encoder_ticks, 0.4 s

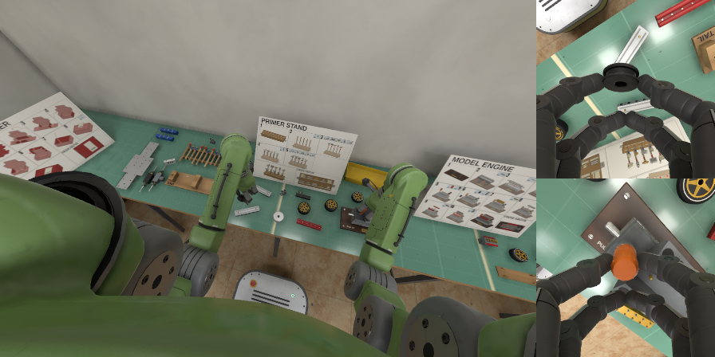R joints 13 4 17 92 118 151 149, 470 -282 128, 0 1 -100, 72 -69 -1, 17, tips 18 -16 147, 18 16 146, -18 7 143, -18 -7 143. L joints -2 -40 79 73 58 -146 -61, 401 190 191, 0 1 -100, 51 86 1, 26, tips 18 16 147, 18 -26 146, -18 -6 144, -18 7 144. Torso joints 817. Base. Camera 98 18 848, 50 13 -85, 26 -97 0
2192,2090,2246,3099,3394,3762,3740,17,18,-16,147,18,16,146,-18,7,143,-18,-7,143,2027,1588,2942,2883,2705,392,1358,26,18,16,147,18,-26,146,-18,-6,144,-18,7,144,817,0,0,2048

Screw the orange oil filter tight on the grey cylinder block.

2193,2090,2247,3098,3393,3761,3737,24,18,-21,146,18,21,146,-18,11,143,-18,-11,143,2027,1588,2942,2883,2705,391,1359,11,18,7,143,18,-11,142,-18,0,141,-18,1,141,817,0,0,2048
